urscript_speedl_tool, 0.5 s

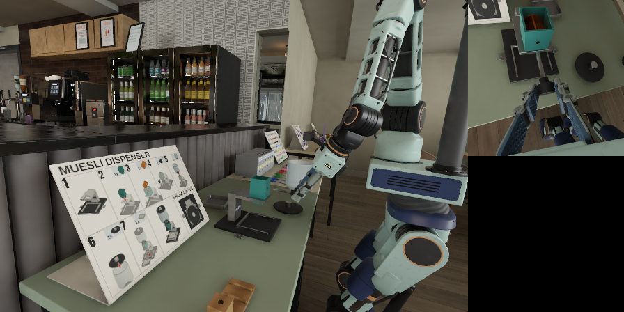R 219 226 698, -33 82 46, 39 -33 86, 31. Base. Camera 383, 1 17 98, 100 -5 0

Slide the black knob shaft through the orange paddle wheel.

speedl(in_tool([0.020, 0.007, 0.022, -0.02, 0.03, -0.02]), a=5)
rq_move(218)
set_base([0.000, 0.000, 0.000])
